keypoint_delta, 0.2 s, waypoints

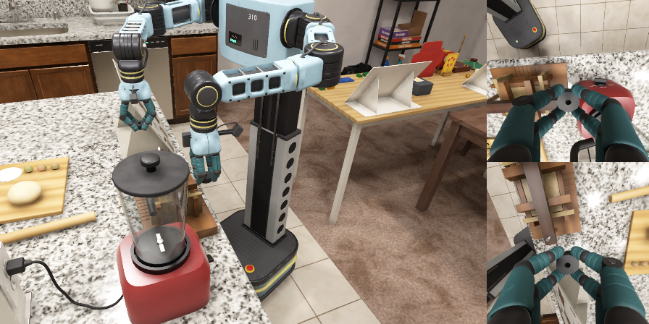R -278 489 899, 1 100 0, -97 1 -25, 8, tips 19 -12 130, 19 12 130, -19 11 130, -19 -12 130. L -69 506 684, 1 100 1, 32 1 -95, 9, tips 19 12 130, 19 -12 130, -19 -11 130, -19 13 130. Base. Camera 729, 3 56 83, 100 -5 0

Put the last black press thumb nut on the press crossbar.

R528520500490499504511499496t499502499i502494498m502494497r502508497 L476505501503499511497499488t500495498i501506497m501506498r501493497 B500500499
